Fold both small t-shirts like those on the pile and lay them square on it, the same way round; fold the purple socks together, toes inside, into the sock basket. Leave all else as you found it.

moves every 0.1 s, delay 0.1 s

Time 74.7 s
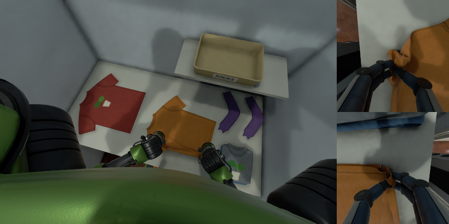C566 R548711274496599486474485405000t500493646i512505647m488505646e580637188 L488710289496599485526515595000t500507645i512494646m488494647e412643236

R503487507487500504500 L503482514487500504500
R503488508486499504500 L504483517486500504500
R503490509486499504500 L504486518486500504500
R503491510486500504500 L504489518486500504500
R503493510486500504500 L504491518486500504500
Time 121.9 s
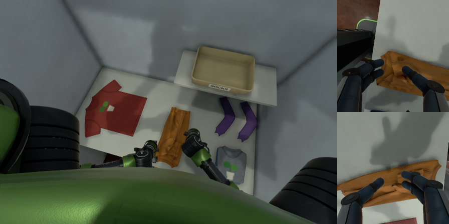C566 R530718298490599504457499410036t500473645i512526647m488526647e577648211 L483719281510599498509501600037t500528646i512474647m488474646e396636246

R496500492500499499500t500502499i500498499m500498499 L501502500500501500500t500496499i500502499m500501500
R492501484500498499500t500506499i500495499m500495499 L503505499501502501500t500493498i500505499m500503500
R488502475501496498500t500502500i500498500m500499500 L504508499501503501500t500497499i500502500m500501500
R486503470501496498500t500504499i500497499m500497499 L505509498502503501500t500501500
R483505467501495498500t500498501i500502501m500502501 L505511498502503502500i500499501
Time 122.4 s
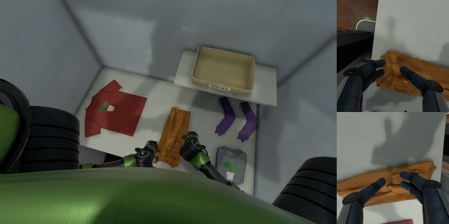C566 R527719292491600504460500409029t500476645i512523646m488523646e583647212 L483722281509600499512500599031t500524645i512476646m488476646e397637247

R482506466501495498500 L506512498502504502500i500499500
R481508467501495497500i500502501m500502501 L505514499502504502500
R481510467501495497500i500501500 L504514499503505501500
R481512468501495497500 L503514499503504501500
R481514470501496498500 L502513499503504501500
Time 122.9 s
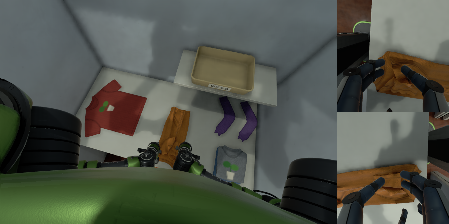C566 R519722278495600506466504406032t500475646i512524647m488524647e591647222 L485727280507600502517497598033t500526645i512476646m488475646e399639252

R483518474 L502513500
R485522479 L501512500
R490524486 L500511500
R495523492 L500509499
R498516497 L500506499
